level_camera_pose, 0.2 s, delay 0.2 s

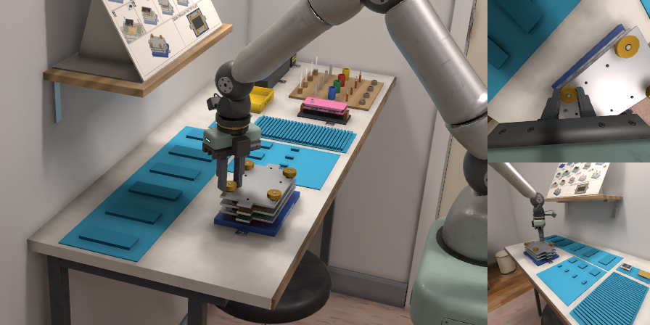R 10 760 1492, 0 100 0, 84 0 55, 27. Camera 839, 2 43 90, 100 -5 0
R503690623500600500584500555027

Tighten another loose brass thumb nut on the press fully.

R503690623500600500595500469018
